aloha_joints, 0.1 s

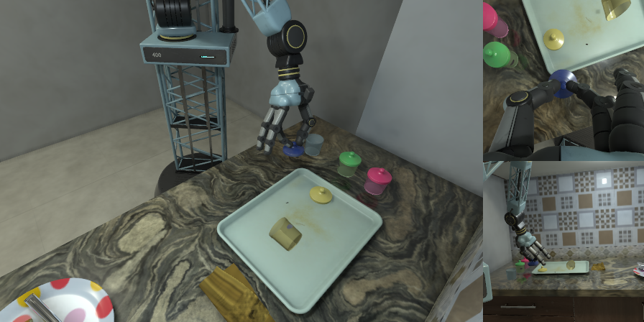R joints -15 42 40 117 93 -32 7, 554 470 122, 37 17 -91, 41 -91 -1, 9, tips 0 -18 175, 30 99 175, 0 14 177, -30 99 175. Torso joints 644. Camera 1193 360 572, -76 -6 -65, -8 100 1
[-0.267, 0.734, 0.697, 2.043, 1.620, -0.560, 0.120, 0.06, 0.000, -0.018, 0.175, 0.030, 0.099, 0.175, 0.000, 0.014, 0.177, -0.030, 0.099, 0.175, 0.644]

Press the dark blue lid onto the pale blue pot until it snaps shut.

[-0.331, 0.719, 0.709, 2.086, 1.570, -0.578, 0.218, 0.00, 0.000, -0.006, 0.170, 0.030, 0.098, 0.175, 0.000, -0.004, 0.170, -0.030, 0.098, 0.175, 0.644]
